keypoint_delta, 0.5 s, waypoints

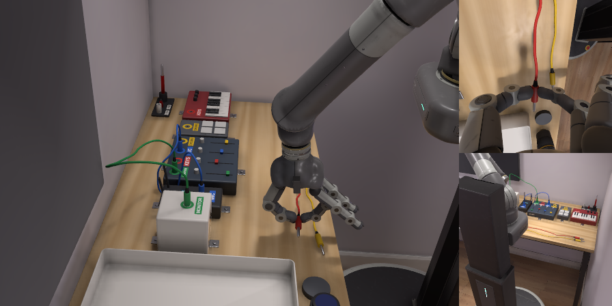R 185 704 838, 14 99 -3, 98 -14 -13, 6, tips 0 -16 158, 30 122 160, 0 13 160, -30 127 155. Base. Camera 1564, 2 54 84, 100 -4 0

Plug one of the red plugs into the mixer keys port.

R481457505509499520497501523t500508495i500504496m500488493r500499500 B500500500
